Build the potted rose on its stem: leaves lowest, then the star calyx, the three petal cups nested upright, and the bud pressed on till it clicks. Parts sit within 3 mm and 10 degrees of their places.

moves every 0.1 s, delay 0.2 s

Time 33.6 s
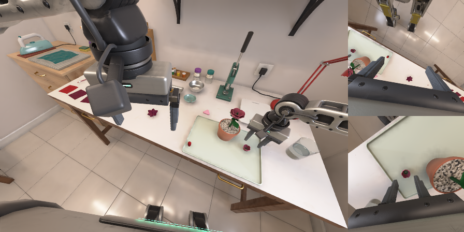C549 R584616312500600500424500565042e624538255 L484552289500600500401500512110e415508305

R500509500
R500505501
hold
hold
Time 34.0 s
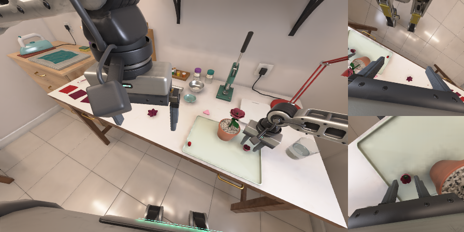C549 R584623312500600501424500565042e623541257 L484552289500600500401500512110e415508305

hold
R501505499499500500497
R501510500
R501509500
R500505500500500500497
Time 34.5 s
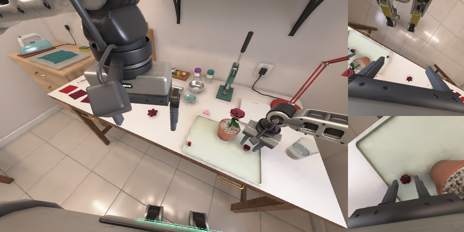C549 R584624312500600500424500565041e622541257 L484552289500600500401500512110e415508305

hold
hold
R500500500500500500497
hold
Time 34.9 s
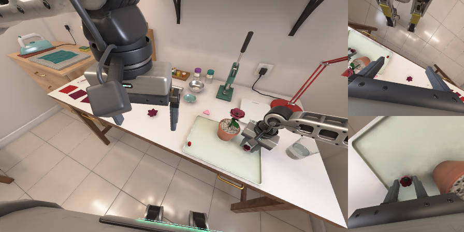C549 R584627312500600500424500565036e622543258 L484552289500600500401500512110e415508305

R500500500500500500497
hold
R500500500500500500497
hold
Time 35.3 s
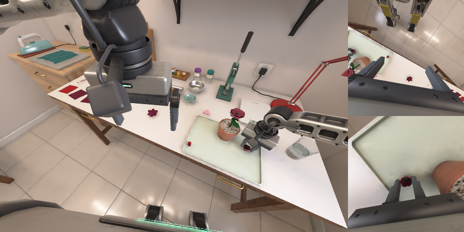C549 R584627312500600500424500565030e622543258 L484552289500600500401500512110e415508305

R500498500
R500488500
R500475500
R500462500
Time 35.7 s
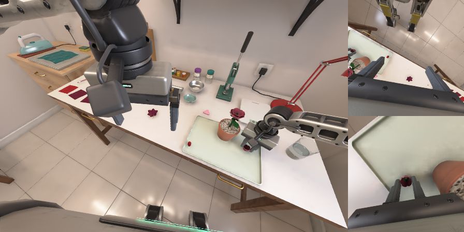C549 R584626312500600499424500565029e622542257 L484552289500600500401500512110e415508305

R501454500
R500451500
R499451501
R495452506
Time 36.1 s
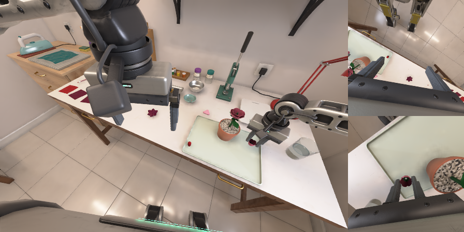C549 R585611312500600500424500565029e624537255 L484552289500600500401500512110e415508305

R489455512e496485513
R481463521e490486525
R474472527e482489535
R471481530
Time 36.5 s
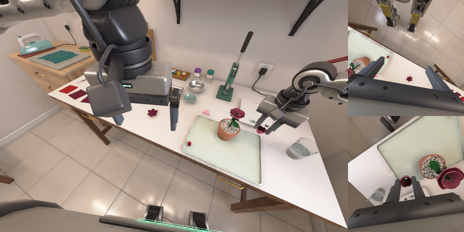C549 R582590315500600500424500565029e624531256 L484552289500600500401500512110e415508305

R472486530
R477492524
R484497517
R492502509
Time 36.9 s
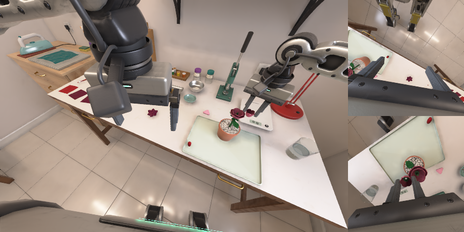C549 R570581327500600499424500565029e615527271 L484552289500600500401500512110e415508305

R497505504
R500506501
R500504500
hold
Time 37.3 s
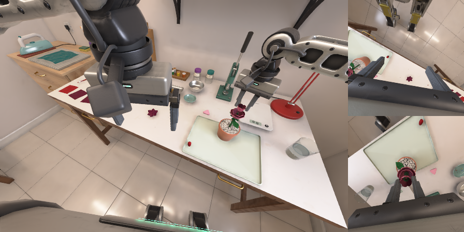C549 R566581332500600500424500565029e611528276 L485552289500600500401500512110e415508305

hold
R500503500
R501506500
R501507500
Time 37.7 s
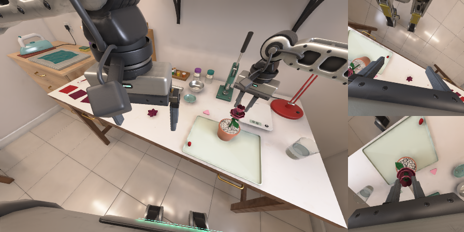C549 R566582332500600500424500565029e611528276 L484552289500600500401500512110e415508305

R500507500
R500508500
R500508500
R500506500
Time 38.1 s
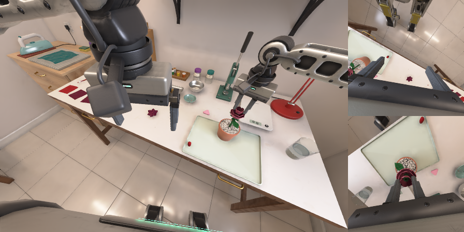C549 R566585332500600500424500565029e611529276 L484552289500600500401500512110e415508305

R500504500500500500510
hold
hold
hold
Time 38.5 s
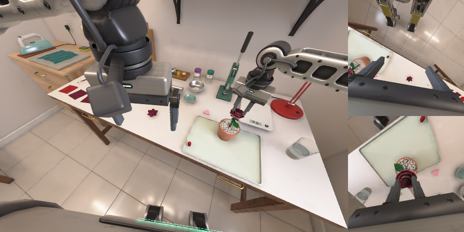C549 R566587332500600500424500565039e611530276 L484552289500600500401500512110e415508305

hold
hold
R497489499
R492480498
R477491494501500500500
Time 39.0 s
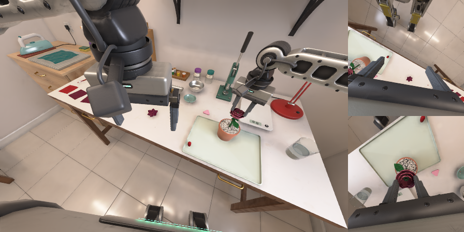C549 R566587332500600499424500565039e611530276 L484552289500600500401500512110e415508305

R464509489501500500490
R459521487
R459526487e482508517
R460527488
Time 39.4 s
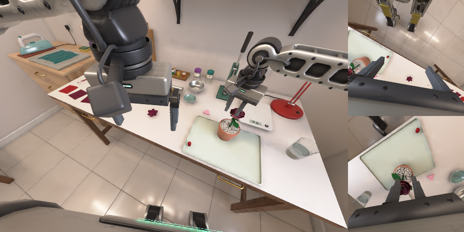C549 R554586329500600501424500565029e609529279 L484552290500600500401500512110e415508305

R460526488
R460527487
R460528487
R462529488
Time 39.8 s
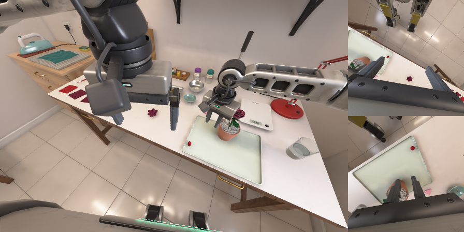C549 R536597323500600500424500565029e600533286 L484552289500600500401500512110e415508305

R466532490
R476533493
R487532496
R494524498
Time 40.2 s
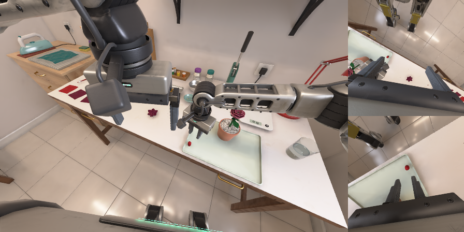C549 R521611318500600500424500565029e588541293 L484552289500600500401500512110e415508305

R499515499
R500508500
R500504501
hold
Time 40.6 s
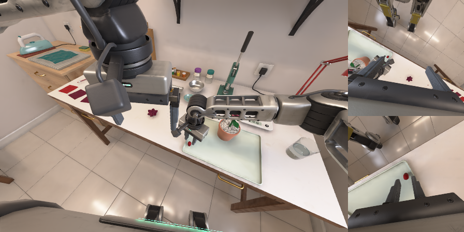C549 R518620317500600500424500565029e584547293 L484552289500600500401500512110e415508305

hold
hold
R500508499499500500492
R500515500
R500514500
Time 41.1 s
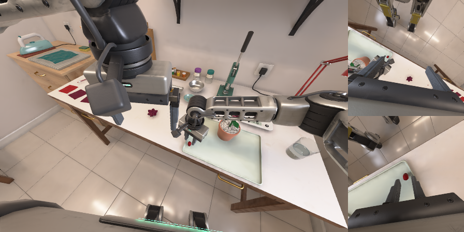C549 R518621317500600501424500565029e584548293 L484552289500600500401500512110e415508305

R501507500
hold
hold
R500500500500500500492
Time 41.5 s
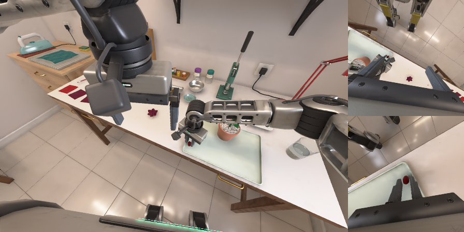C549 R518626317500600500424500565021e583550293 L484552289500600500401500512110e415508305

hold
hold
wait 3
R500500500500500500494
hold
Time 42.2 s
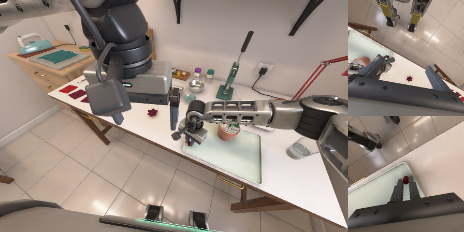C549 R518626317500600500424500565015e583550293 L484552289500600500401500512110e415508305

R500498501500500500494
R500488501
R502475501
R507463501
R512457503
